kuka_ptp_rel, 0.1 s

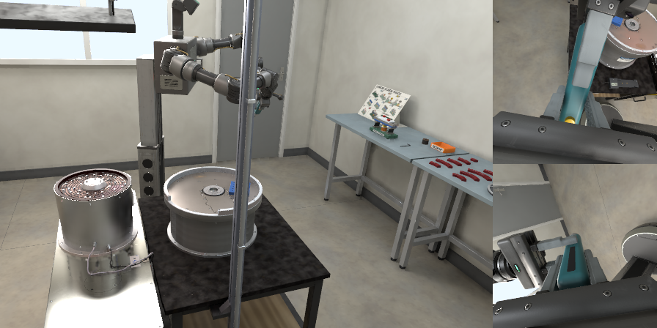R joints 74 31 -71 93 -62 19 143, 529 -44 1183, -14 75 -64, 11 -63 -77, 34. L joints 104 19 -124 107 -19 1 -83, 523 -12 1158, 11 -63 -77, -98 -18 0, 34. Torso joints 937. Base. Camera 431 -2162 1711, 2 92 -39, 100 1 6

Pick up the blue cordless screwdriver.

R: GRIP(0.2)
L: GRIP(59.7)
